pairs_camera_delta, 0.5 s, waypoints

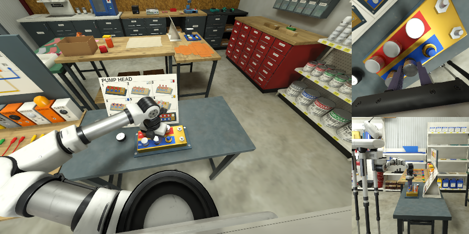R -97 110 591, 0 64 77, 96 22 -19, 33. Base. Head -7 50. Camera 606, 0 -65 -76

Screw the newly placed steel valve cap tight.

position x=+0 y=+2 z=+1 rotation rx=-0.3 ry=-18.1 rz=-21.0 grip=+11 | base forward=+0 left=+0 turn_left=+0.0
